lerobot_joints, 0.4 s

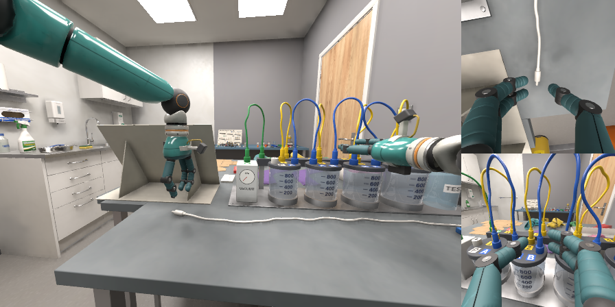R joints 80 64 -88 93 -38 -35 -141, 702 -203 200, 95 32 -1, 32 -95 5, 31, tips 0 -25 146, 12 24 147, -12 24 147. L joints 104 54 -106 69 113 -71 27, 574 263 82, -1 0 -100, -100 5 1, 31, tips 0 25 145, 12 -24 146, -12 -23 146. Torso joints 479. Base. Camera 198 22 243, 96 24 -14, 24 -97 0
{"right_j1.pos": 80.1, "right_j2.pos": 64.0, "right_j3.pos": -87.9, "right_j4.pos": 93.0, "right_j5.pos": -38.0, "right_j6.pos": -35.3, "right_j7.pos": -140.7, "right_grip.pos": 25, "right_thumb_x.pos": 0.0, "right_thumb_y.pos": -24.7, "right_thumb_z.pos": 145.8, "right_index_x.pos": 11.5, "right_index_y.pos": 24.0, "right_index_z.pos": 146.7, "right_middle_x.pos": -11.5, "right_middle_y.pos": 23.7, "right_middle_z.pos": 146.8, "left_j1.pos": 103.6, "left_j2.pos": 53.9, "left_j3.pos": -105.5, "left_j4.pos": 69.1, "left_j5.pos": 113.4, "left_j6.pos": -71.1, "left_j7.pos": 26.8, "left_grip.pos": 25, "left_thumb_x.pos": 0.0, "left_thumb_y.pos": 24.9, "left_thumb_z.pos": 145.4, "left_index_x.pos": 11.5, "left_index_y.pos": -23.8, "left_index_z.pos": 146.4, "left_middle_x.pos": -11.5, "left_middle_y.pos": -23.4, "left_middle_z.pos": 146.2, "t1.pos": 478.7, "forward.pos": 0.0, "left.pos": 0.0, "turn_left.pos": 0.0}

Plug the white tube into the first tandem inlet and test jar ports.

{"right_j1.pos": 80.0, "right_j2.pos": 64.0, "right_j3.pos": -87.9, "right_j4.pos": 93.0, "right_j5.pos": -38.1, "right_j6.pos": -35.2, "right_j7.pos": -140.6, "right_grip.pos": 25, "right_thumb_x.pos": 0.0, "right_thumb_y.pos": -24.6, "right_thumb_z.pos": 145.9, "right_index_x.pos": 11.5, "right_index_y.pos": 24.0, "right_index_z.pos": 146.7, "right_middle_x.pos": -11.5, "right_middle_y.pos": 23.6, "right_middle_z.pos": 147.0, "left_j1.pos": 102.2, "left_j2.pos": 53.3, "left_j3.pos": -105.5, "left_j4.pos": 68.8, "left_j5.pos": 112.8, "left_j6.pos": -69.9, "left_j7.pos": 27.4, "left_grip.pos": 25, "left_thumb_x.pos": 0.0, "left_thumb_y.pos": 25.3, "left_thumb_z.pos": 145.4, "left_index_x.pos": 11.5, "left_index_y.pos": -23.7, "left_index_z.pos": 146.5, "left_middle_x.pos": -11.5, "left_middle_y.pos": -24.2, "left_middle_z.pos": 146.2, "t1.pos": 478.9, "forward.pos": 0.0, "left.pos": -0.1, "turn_left.pos": 0.0}
